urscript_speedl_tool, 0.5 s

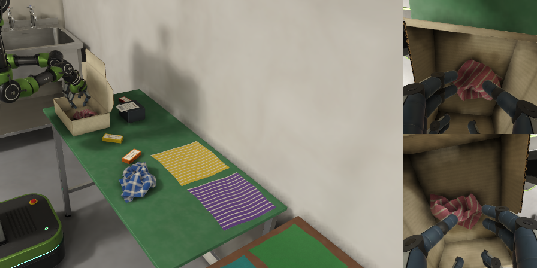R -587 957 1784, -6 99 9, -84 -1 -54, 36, tips 0 -27 145, 12 26 146, -12 26 147. L -639 955 1872, 6 99 -8, 79 0 62, 36, tips 0 28 146, 12 -26 147, -12 -25 146. Base. Camera 1071, 4 52 85, 100 -9 0

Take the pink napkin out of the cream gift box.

speedl(in_tool([0.010, 0.000, 0.103, 0.00, 0.00, 0.00]), a=5) # right
rq_move(183) # right
set_thumb([0.000, 0.000, 0.000]) # right
set_index([0.000, 0.000, 0.000]) # right
set_middle([0.000, 0.000, 0.000]) # right
speedl(in_tool([0.010, -0.001, 0.102, 0.01, 0.00, 0.02]), a=5) # left
rq_move(183) # left
set_thumb([0.000, 0.000, 0.000]) # left
set_index([0.000, 0.000, 0.000]) # left
set_middle([0.000, 0.000, 0.000]) # left
set_base([0.000, 0.000, 0.000])
